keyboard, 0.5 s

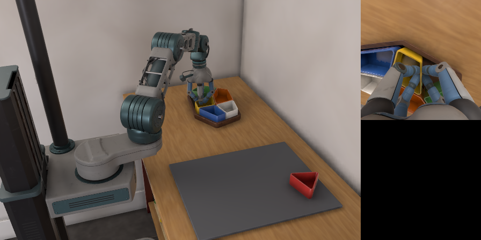R 64 787 1454, 4 100 -6, 11 5 99, 10, tips 0 -14 156, 15 0 157, 0 15 156, -14 0 157. Base. Camera 834, -2 52 85, 100 4 0

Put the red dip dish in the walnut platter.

> r19 s1 z7 thumb 0 -3 1 index 2 0 1 middle 0 2 1 ring -3 0 1
